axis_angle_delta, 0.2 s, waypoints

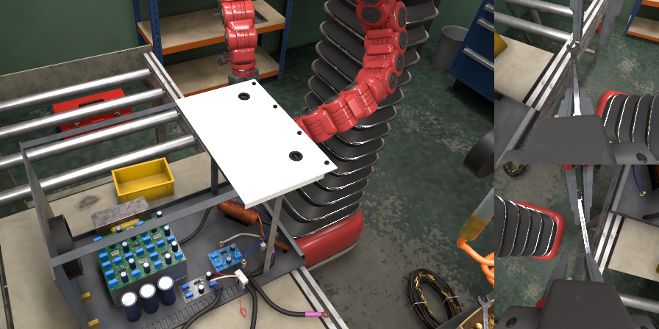R 363 59 150, -2 20 -98, 98 19 2, 26. L 354 133 92, 31 -63 -71, -88 -47 3, 9. Camera 856 863 916, -37 -59 -72, -87 48 6

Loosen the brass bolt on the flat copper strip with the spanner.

right position: 1.0 1.6 -0.8; rotation: 0.04 -0.07 -1.00 11.1
left position: 0.8 6.2 0.0; rotation: 0.28 0.46 0.84 7.2; gripper: 0.0
